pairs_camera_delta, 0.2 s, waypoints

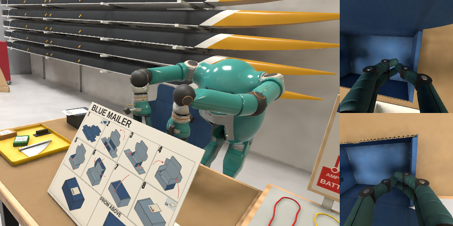R -109 96 942, 5 98 17, -74 -7 67, 0, tips 0 -7 144, 12 3 146, -12 2 147. L 17 145 833, -12 85 51, 72 43 -54, 0, tips 0 6 145, 12 -4 146, -12 -4 147. Base. Camera 465, 10 -95 -29

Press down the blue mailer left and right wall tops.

R: position x=+1 y=+0 z=+1 rotation rx=+0.0 ry=+0.1 rz=+0.1 thumb thumb_x=+0 thumb_y=+1 thumb_z=+0 index index_x=+0 index_y=-1 index_z=+0 middle middle_x=+0 middle_y=-1 middle_z=+0 | L: position x=-1 y=+0 z=-1 rotation rx=-0.1 ry=+0.0 rz=+0.1 thumb thumb_x=+0 thumb_y=-2 thumb_z=-1 index index_x=+0 index_y=+3 index_z=-2 middle middle_x=+0 middle_y=+2 middle_z=-1 | base forward=+0 left=+0 turn_left=+0.0
